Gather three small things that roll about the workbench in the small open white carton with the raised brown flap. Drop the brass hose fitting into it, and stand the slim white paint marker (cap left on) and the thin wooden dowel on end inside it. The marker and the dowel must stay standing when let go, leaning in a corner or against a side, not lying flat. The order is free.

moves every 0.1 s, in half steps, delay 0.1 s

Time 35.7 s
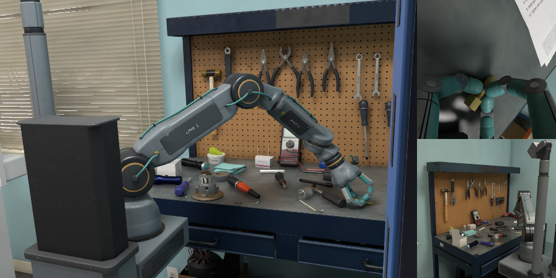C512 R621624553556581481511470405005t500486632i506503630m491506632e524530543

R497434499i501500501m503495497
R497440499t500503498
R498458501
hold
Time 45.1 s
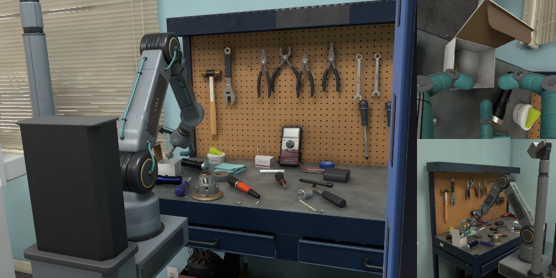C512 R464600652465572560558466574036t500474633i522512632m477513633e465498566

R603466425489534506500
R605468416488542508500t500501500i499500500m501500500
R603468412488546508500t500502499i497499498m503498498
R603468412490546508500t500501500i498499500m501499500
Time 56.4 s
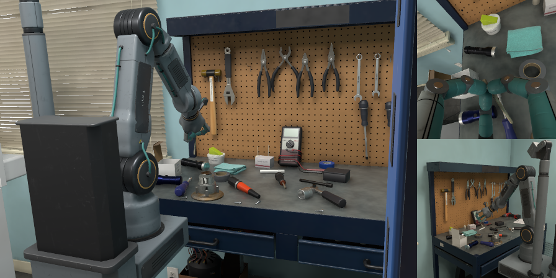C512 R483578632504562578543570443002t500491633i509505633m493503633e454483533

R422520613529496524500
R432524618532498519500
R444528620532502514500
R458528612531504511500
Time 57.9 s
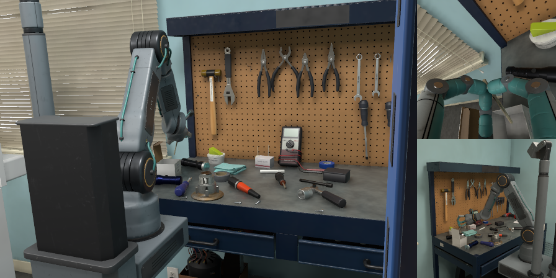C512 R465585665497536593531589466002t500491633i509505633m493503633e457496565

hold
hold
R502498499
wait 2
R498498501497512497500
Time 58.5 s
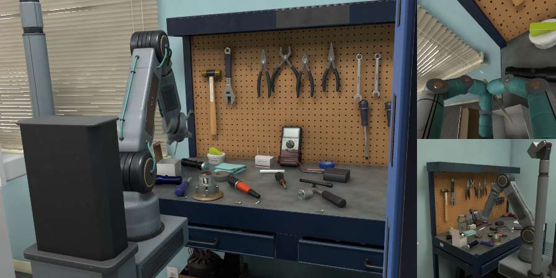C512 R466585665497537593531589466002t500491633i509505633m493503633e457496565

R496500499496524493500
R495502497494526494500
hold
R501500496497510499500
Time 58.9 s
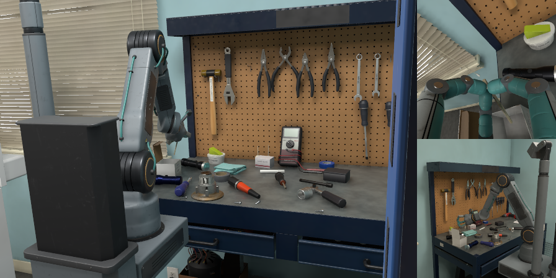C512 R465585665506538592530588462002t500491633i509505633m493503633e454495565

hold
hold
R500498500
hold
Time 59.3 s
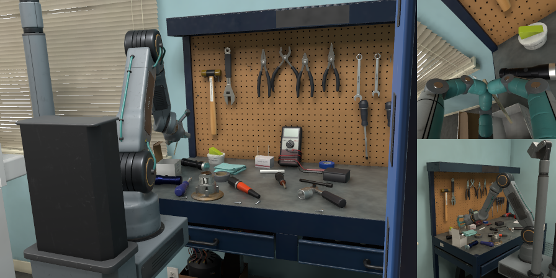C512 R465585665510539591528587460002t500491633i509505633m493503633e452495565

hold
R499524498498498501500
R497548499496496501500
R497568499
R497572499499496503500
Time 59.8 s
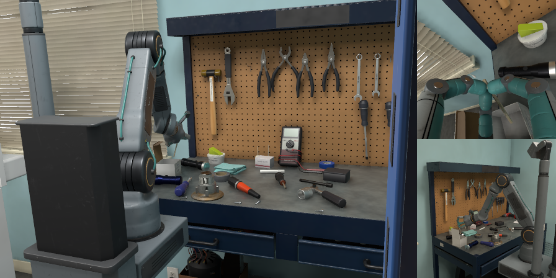C512 R465588665510540591529587459002t500491633i509505633m493503633e453496567

R499566498
R499556498
R501544497
R501534497
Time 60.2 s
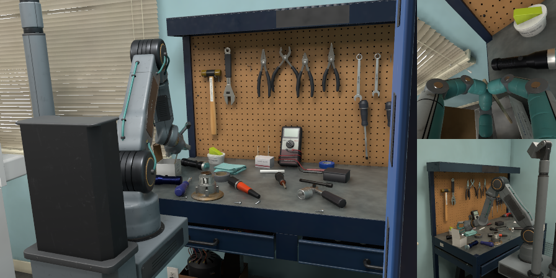C512 R465599665508541591528587459002t500491633i509505633m493503633e455502575

R502526499
R502522499
hold
hold
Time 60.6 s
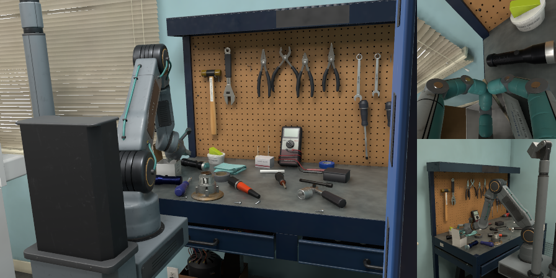C512 R465605665508541591528587459002t500491633i509505633m493503633e455506579

hold
hold
Ri494496496m505499496
Rt500501498i496498497m502500497
Rt500497498i500500498m498503498
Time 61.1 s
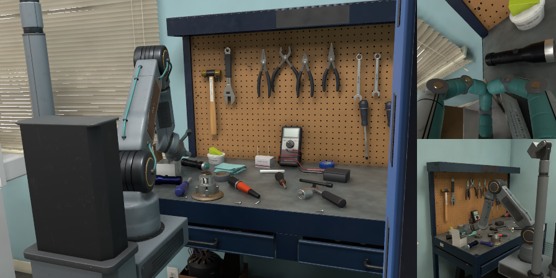C512 R465605665508541591528587459002t500491633i509505633m493503633e456507580

Rt500494499i503502499m495504499
Ri504502500m495505500
Rt500496501i504502501
Ri502501501
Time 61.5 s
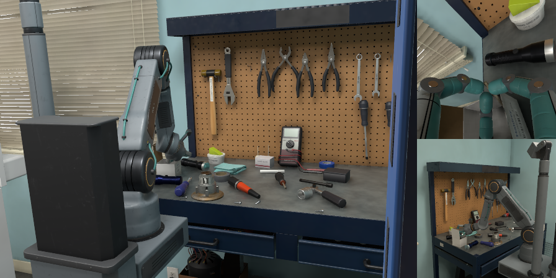C512 R465605665507541591528587459010t500486632i511506632m489506632e456507580

Rt500500501
Rt500501500m500499500
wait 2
R499480498
R501458497
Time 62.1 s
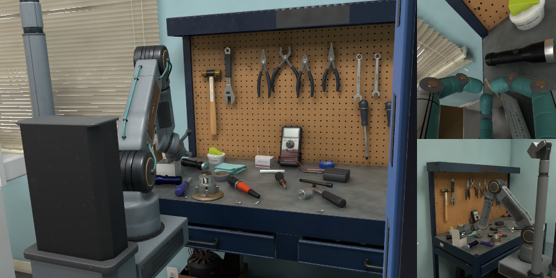C512 R465605665507541591528587459013t500486633i513507633m487507632e456507580

R503432497497500499500
R511418490496498499500
R533432478485498499500
R557456464476496498500t500494500i505503500m495503501
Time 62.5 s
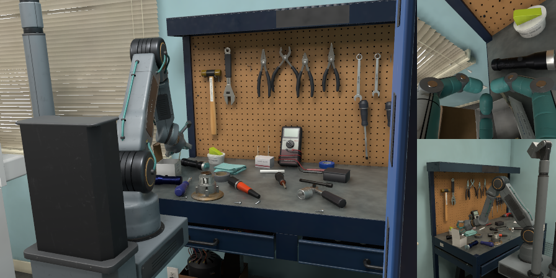C512 R466596664507542590529586458013t500486633i513507633m487507632e455501573

R581482458466496493500t500489500i509505500m491506501
R595498457463498489500m492505500
R602506463458500483500
R604508471459504478500
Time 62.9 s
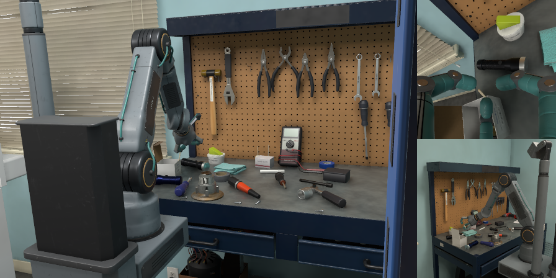C512 R478593658507557582533576444031t500476633i520512633m480512633e459495563

R607508479459506474500
R607508485459508472500
R606508487459508467500
R602508491459510467500
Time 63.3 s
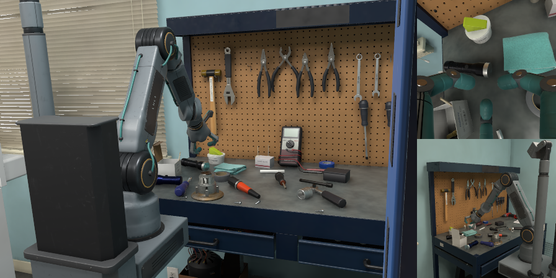C512 R494596654518572567541557428034t500475633i522512633m478512632e462494561

R601508493461512467500
R598508496461512467500
R596510497461514467500
R594512498459514467500
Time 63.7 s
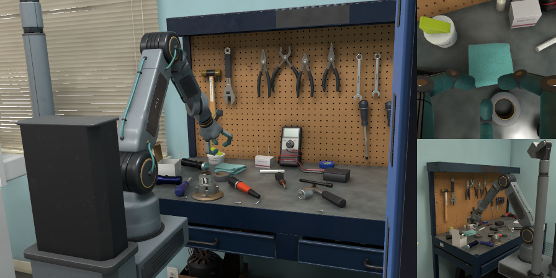C512 R511598653535580549544532416034t500475633i522512633m478512632e465497565

R594516496460516469500
R592520496460516469500
R592528496459518472500
R589536495457518474500
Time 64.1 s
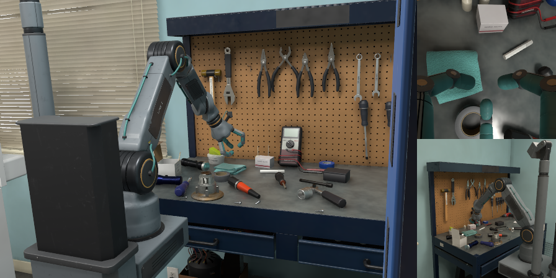C512 R526601651551581528540506409034t500475633i522512633m478512632e469504573

R589546493457520479500
R586554492458520481500
R576558489461518486500
R564556489467516490500
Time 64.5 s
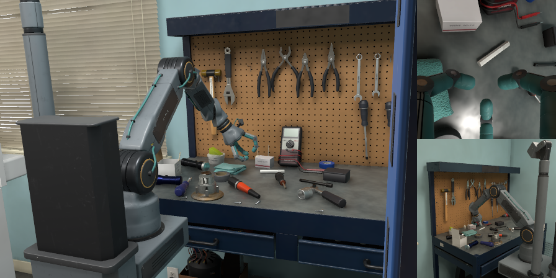C512 R541608650562578503529480407034t500475633i522512633m478512632e474517584

R543540490477510493500
R523522492488506496500
hold
hold
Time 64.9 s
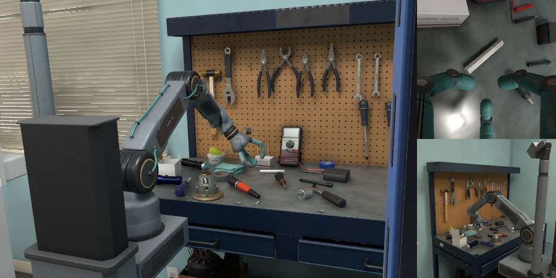C512 R548614648565575490523468408034t500475633i522512633m478512632e479528592

hold
hold
R522510514
R541522528500502500500
R546536529
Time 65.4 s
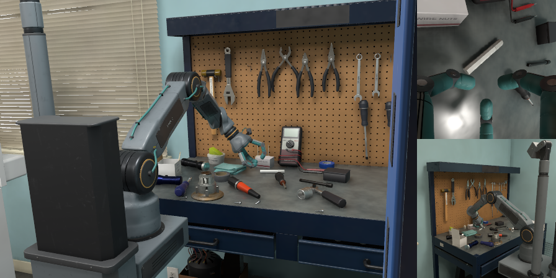C512 R549614649565575489523467408034t500475633i522512633m478512632e479530592

R537542521
R522538509
R514530504
R508522499
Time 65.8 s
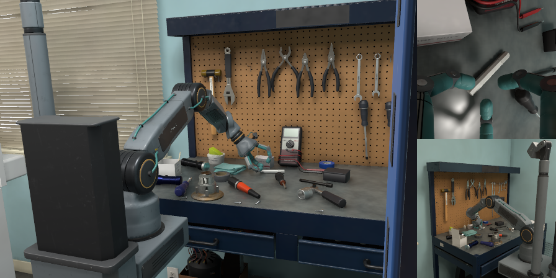C512 R555621653565575488522467408034t500475633i522512633m478512632e484539596

R504518499t500507500i494497500m505497500
R501512497t500513500i489494500m510494500
R501508497t500512500i489494500m510494500
Rt500502499i498499499m503499499
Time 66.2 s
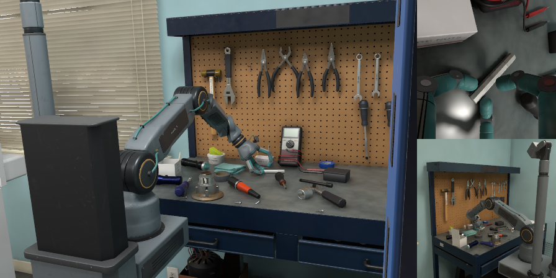C512 R556624653565575489522467408024t500481633i517510633m482510633e484542597

R499502498t500500498i497498497m503498497
Rt500502496i496498495m505496495
R499502498t500503498
R499502498t500501499i499500499m502498499
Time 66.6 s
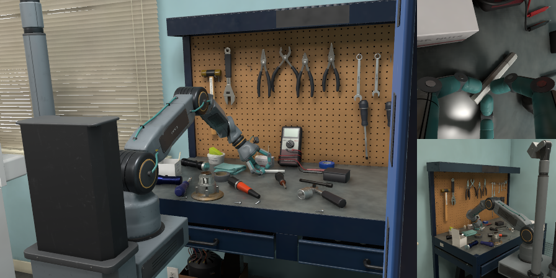C512 R556625653565575489522467408014t500484632i511506631m487509632e485542597

Ri501501502m501497500
R501502497i501500501m501496499
Rt500502499m502496498
R499494498i499499499m503495497
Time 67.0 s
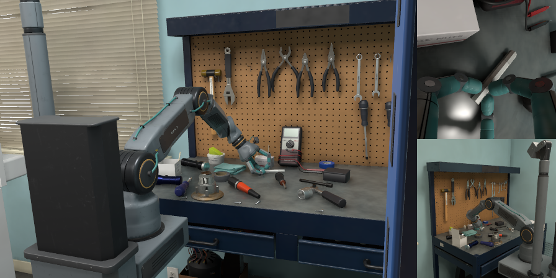C512 R556625653565575489522467408013t500485631i510506630m487509632e485542597

R499484498t500503499i498499499
R499470498t500503498i497499498m504494496
R499456498t500503498i499499499m503495497
R499442498t500505498i498499500m504494497
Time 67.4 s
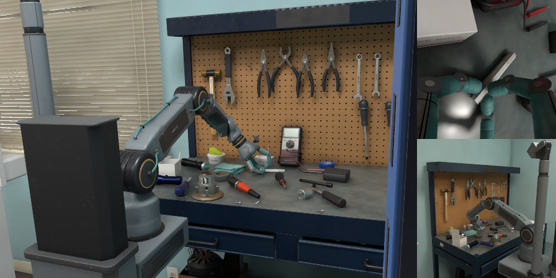C512 R556623653565575489522467408011t500484632i509505629m487509632e484541596

R501436497
R501448497
hold
Ri499499499m505493495
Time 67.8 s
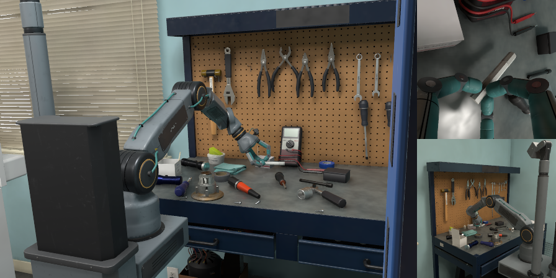C512 R556615653565575489522467408010t500485632i507504629m487509632e484537594

R499494498
Rt500505497
hold
hold
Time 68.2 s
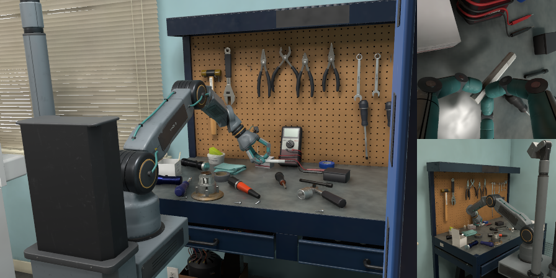C512 R556613653565575489522467408009t500485632i506503628m487509632e483536594

hold
R472474499511508501500
R446450502522516501500
R420430502532524502500m505492496
R409426499537528502500
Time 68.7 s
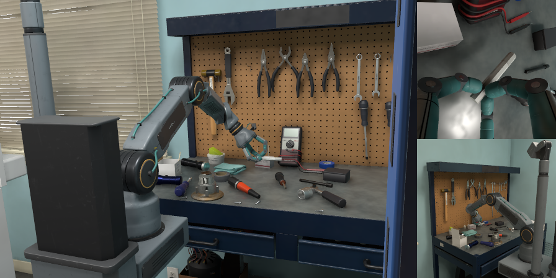C512 R551609653564576491517473405009t500485632i506503628m487509632e481533593

R406430498540530505500
R406436498542530507500
R411442499542530507500
R413448498541530507500
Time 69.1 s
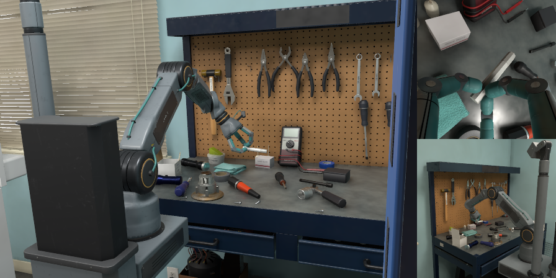C512 R536599653562579498502496400009t500485633i506503628m487508633e473520588

R417454499541530509500
R419458498540530512500
R423462497541530514500
R425466498541530514500
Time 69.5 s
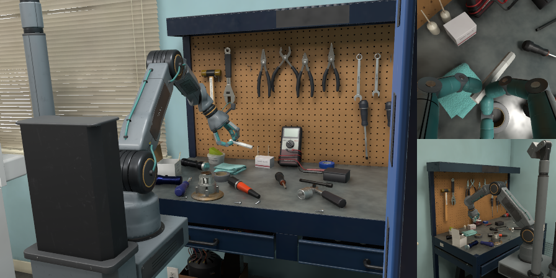C512 R523592654558581506485518403009t500485633i506503628m487508633e466510582

R429468497541530514500
R430470498539530516500m504491495
R432472498540528518500
R434474499538528519500
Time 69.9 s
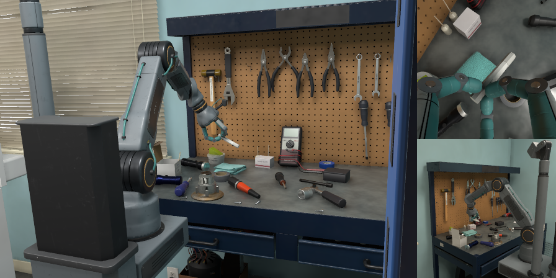C512 R511587654554583515468537413009t500485633i506503628m486508633e460504575

R434474499538528519500
R437476500537530521500
R439476500537530521500
R439480500537530523500
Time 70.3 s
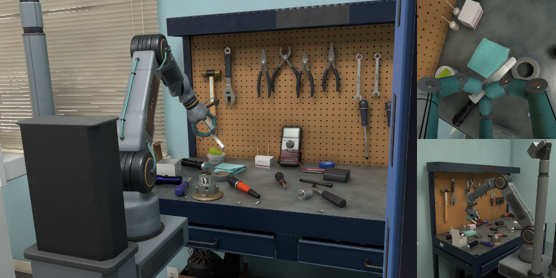C512 R501583655548584525451550429010t500485633i506503628m485507633e456498569

R441480499536530524500
R441484501534528526500m507493494
R443486500532528527500
R444488502533528529500
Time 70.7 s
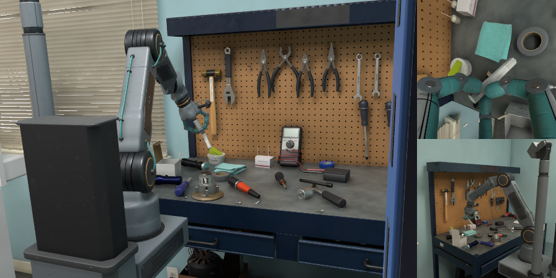C512 R491580655542584534434555449010t500485633i506503628m485507633e453495564

R444492504533530529500
R444496504531530530500
R447500505530530532500
R448504507528528533500
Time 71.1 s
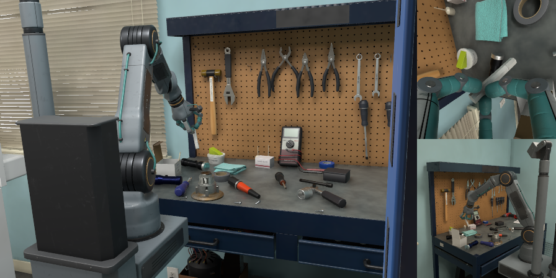C512 R482579656536583543419550470010t500485633i506503628m485507633e450492560

R448508509527528535500
R448514509525528536500
R449518511523530537500
R449524513521530537500t500505497m508494494
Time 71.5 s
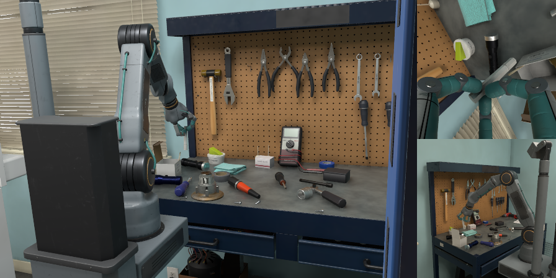C512 R473581658528582550407537491010t500485633i506503628m485507633e449491558

R450528515519530538500
R453532516517528537500
R466524512513520527500
hold
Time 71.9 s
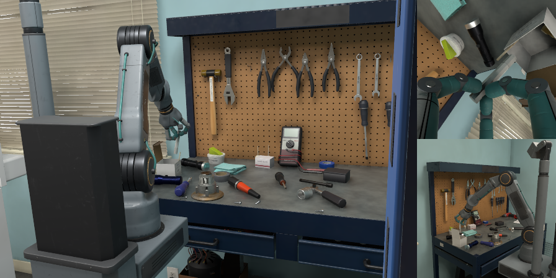C512 R465586661520581555402517510010t500485633i506503628m486508633e448492560

hold
hold
hold
hold
R502524499497500503500t500503498i501501501m504493495
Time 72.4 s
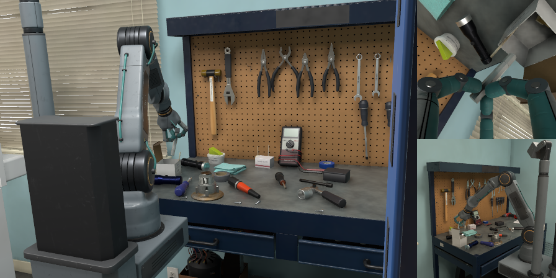C512 R463587661518581556402513513009t500485633i506503628m486508633e447492561

R500550500495498504500i502502502m503494497
R500570500494498506500t500502499i503502502m503495497
R502572499m502496498
R501566497497498503500t500502499i502501501m502497498
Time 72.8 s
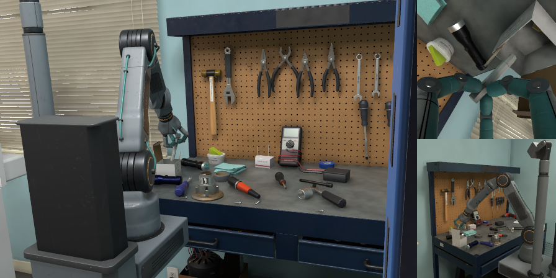C512 R463595662516582554401511512011t500484633i508505630m486508633e448494564

R501554497i502501501
R501544497
R499534498m502498499
R499526498m501498499
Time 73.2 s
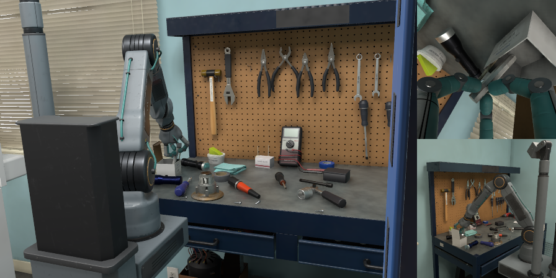C512 R463604661515583553401510511013t500484633i510506631m486507633e449498570

R499520498
R501514497t500501499
hold
hold
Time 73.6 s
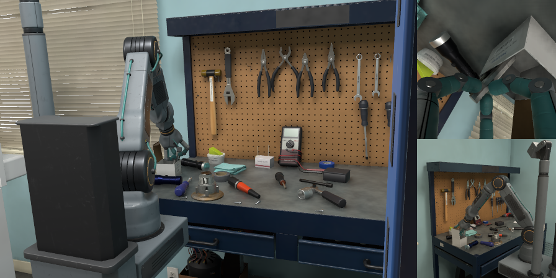C512 R463607661515583554401510511013t500484633i510506631m486508633e449499572

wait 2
Ri501500501
Rm501499499
Rt500501500i500501500
R500498500t500499500i501501499m499501500
